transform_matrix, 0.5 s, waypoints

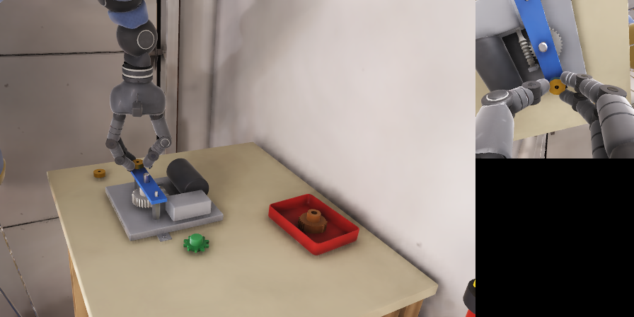R 475 22 942, 0 1 -100, -100 8 0, 15, tips 0 -19 176, 15 18 177, -15 18 178. Camera 486 -861 1371, 21 88 -43, 98 -19 8
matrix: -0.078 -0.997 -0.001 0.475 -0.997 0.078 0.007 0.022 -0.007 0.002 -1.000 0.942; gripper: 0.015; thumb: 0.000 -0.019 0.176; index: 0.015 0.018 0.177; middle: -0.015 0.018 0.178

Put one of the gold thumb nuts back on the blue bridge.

matrix: -0.861 -0.508 -0.002 0.473 -0.508 0.861 0.005 0.020 -0.001 0.005 -1.000 0.942; gripper: 0.000; thumb: 0.000 -0.007 0.171; index: 0.015 0.008 0.174; middle: -0.015 0.009 0.174
